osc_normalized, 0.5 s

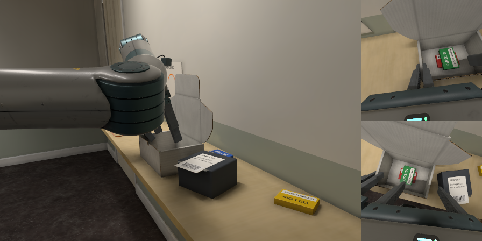R 660 -63 124, 32 4 -95, 12 -99 0, 111. L 666 119 67, 59 0 -81, -1 -100 -1, 8. Base. Camera 370 -809 336, 40 89 -21, 91 -42 -4

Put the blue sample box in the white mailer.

[0.000, 0.000, 0.000, 0.000, 0.000, 0.000, -0.73, -0.053, 0.248, -0.003, -0.003, 0.006, 0.014, 1.00, 0.000, 0.000, 0.000]
